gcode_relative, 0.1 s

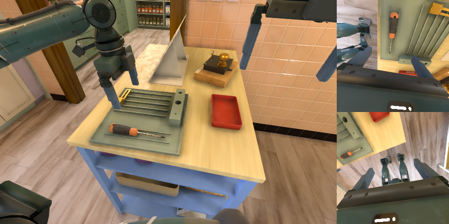R 411 -69 347, 0 0 -100, 0 -100 0, 110. L 441 277 194, 3 -11 -99, 100 6 2, 110. Base. Head 19 42. Camera 108 28 472, 70 25 -67, 33 -94 0

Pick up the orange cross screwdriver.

T2 G91 G1 X0.3 Y-1.1 Z-1.7 A2.3 B0.3 C1.1 S110.0
